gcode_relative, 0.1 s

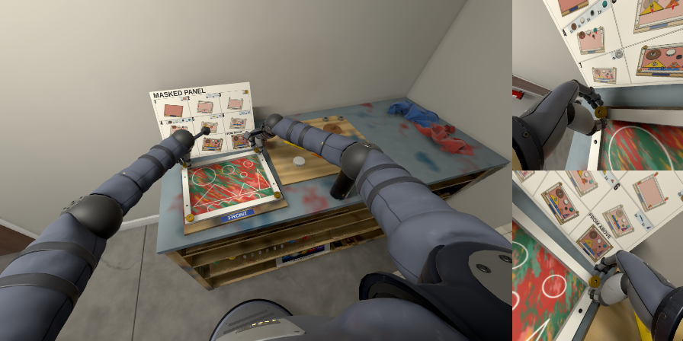R 730 -214 918, -1 -1 -100, 98 19 -1, 25, tips 15 27 124, 24 66 126, 7 67 125, -10 40 66, -21 39 60. L 732 107 920, 0 0 -100, -86 -51 -1, 25, tips 15 -26 124, 23 -66 126, 6 -66 125, -10 -41 66, -22 -38 60. Base. Head -17 49. Camera 125 -24 1499, 63 -19 -75, -29 -96 0

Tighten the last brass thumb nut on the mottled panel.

T1 G91 G1 X0.5 Y-0.3 Z-0.2 A0.0 B-0.1 C0.7 S17.9
T1 M100 (thumb) 0.0 1.2 0.0
T1 M100 (middle) 0.0 -1.3 0.0
T2 G91 G1 X-0.3 Y0.4 Z0.1 A-0.1 B0.0 C0.6 S19.5
